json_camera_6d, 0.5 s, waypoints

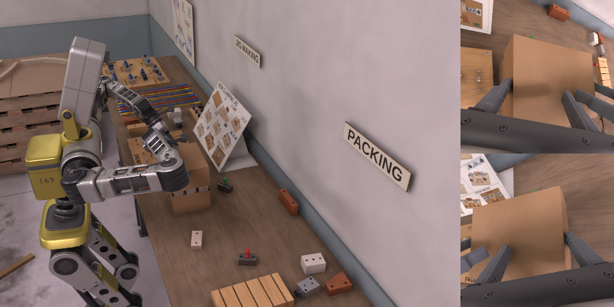R -184 43 1708, 41 46 79, 46 65 -61, 90. L -224 -25 1821, 61 78 12, 3 13 -99, 85. Base. Camera 1136, 0 -85 -53
{"right": {"position": [-0.184, 0.043, 1.708], "rotation": [0.792, -0.608, -0.056, 0.456, 0.650, -0.607], "gripper": 0.090}, "left": {"position": [-0.224, -0.025, 1.821], "rotation": [0.790, -0.610, -0.061, 0.026, 0.132, -0.991], "gripper": 0.085}, "base": [0.000, 0.000, 0.000]}

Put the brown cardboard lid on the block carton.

{"right": {"position": [-0.179, 0.058, 1.717], "rotation": [0.789, -0.611, -0.060, 0.463, 0.656, -0.596], "gripper": 0.089}, "left": {"position": [-0.218, -0.007, 1.824], "rotation": [0.789, -0.611, -0.063, 0.016, 0.123, -0.992], "gripper": 0.084}, "base": [0.000, 0.000, 0.000]}
